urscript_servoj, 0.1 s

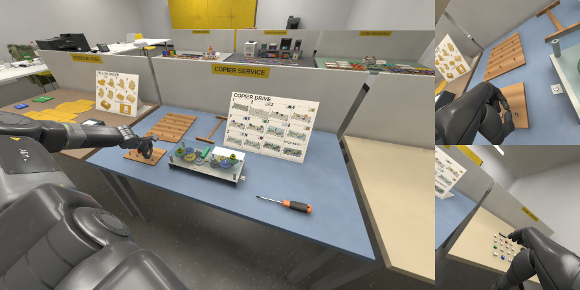R joints -31 63 45 131 57 -52 22, 405 -411 223, 42 2 -91, 91 5 42, 96, tips 15 -12 123, 21 106 124, 4 106 125, -13 107 122, -28 104 102. L joints 20 99 -55 85 67 -25 56, 340 694 42, -1 0 -100, -75 -66 1, 0, tips 17 -35 107, 19 -54 108, 7 -44 68, -10 -41 60, -21 -41 55. Torso joints 296. Base. Head 37 38. Camera 77 53 597, 61 47 -64, 60 -80 -2
servoj([-0.5387, 1.0974, 0.7796, 2.2865, 0.9914, -0.9084, 0.3882]) # right
rq_move(0) # right
set_thumb([0.015, -0.012, 0.123]) # right
set_index([0.021, 0.106, 0.124]) # right
set_middle([0.004, 0.106, 0.125]) # right
set_ring([-0.013, 0.107, 0.122]) # right
set_little([-0.028, 0.104, 0.102]) # right
servoj([0.3406, 1.7274, -0.9645, 1.4765, 1.1625, -0.4365, 0.9823]) # left
rq_move(255) # left
set_thumb([0.017, -0.035, 0.107]) # left
set_index([0.019, -0.054, 0.108]) # left
set_middle([0.007, -0.044, 0.068]) # left
set_ring([-0.010, -0.041, 0.060]) # left
set_little([-0.021, -0.041, 0.055]) # left
set_torso([0.296])
set_base([0.000, 0.000, 0.0000])
set_head([0.6450, 0.6621])

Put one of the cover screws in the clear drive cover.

servoj([0.3418, 1.7315, -0.9607, 1.4786, 1.1741, -0.4400, 0.9719]) # left
set_thumb([0.017, -0.038, 0.105]) # left
set_index([0.019, -0.052, 0.107]) # left
set_ring([-0.010, -0.040, 0.061]) # left
set_little([-0.021, -0.040, 0.055]) # left
set_base([0.000, 0.000, -0.0002])
